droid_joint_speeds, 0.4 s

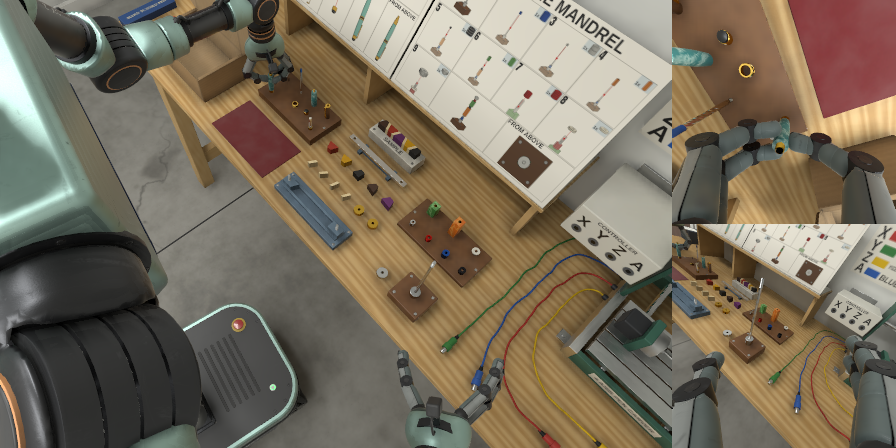R joints -41 58 102 -14 25 119, 408 -351 194, 75 55 -36, 66 -65 38, 126, tips 0 -75 146, 12 74 147, -12 74 147. L joints 17 23 67 21 -83 -25, 506 426 63, 5 3 -100, -96 28 -4, 4, tips 0 12 129, 12 -11 131, -12 -8 129. Torso joints 931. Base. Camera 170 -336 927, 27 35 -90, 84 -54 4

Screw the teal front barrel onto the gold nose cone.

[0.00, 0.00, 0.00, 0.01, 0.00, -0.01, 0.00, 0.000, 0.000, 0.000, 0.000, 0.000, 0.000, 0.000, 0.000, 0.000, -0.02, -0.01, 0.07, -0.06, -0.05, 0.82, 1.00, 0.000, 0.000, 0.000, 0.000, 0.000, 0.000, 0.000, 0.000, 0.000, 0.000, 0.000, 0.000, 0.000]
